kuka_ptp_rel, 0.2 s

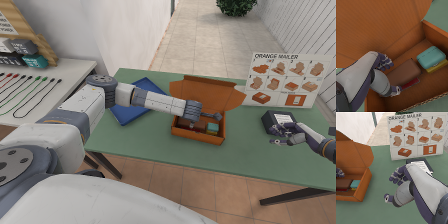R joints 69 76 -88 113 74 -23 59, 530 -242 942, 4 64 -77, 100 -6 0, 39, tips 15 20 124, 21 74 125, 4 74 125, -12 75 122, -27 77 109. L joints 69 30 -95 103 31 -78 92, 554 81 834, 0 0 -100, -99 -16 0, 61, tips 15 -9 125, 21 -84 126, 4 -84 125, -13 -85 121, -27 -87 110. Torso joints 704. Base. Head 24 51. Camera 120 31 1410, 58 25 -77, 40 -92 0

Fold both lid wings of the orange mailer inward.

R: PTP_REL {A1 0.20, A2 0.08, A3 0.10, A4 0.10, A5 0.27, A6 -0.25, A7 -0.11}
R: GRIP(39.3)
L: PTP_REL {A1 3.72, A2 1.97, A3 1.49, A4 4.88, A5 4.06, A6 -3.15, A7 -0.16}
L: GRIP(59.0)
L: SET_thumb({thumb_x 0.2, thumb_y -1.7, thumb_z 0.0})
L: SET_index({index_x 0.0, index_y 1.0, index_z 0.0})
SET_torso({t1 -2.0})
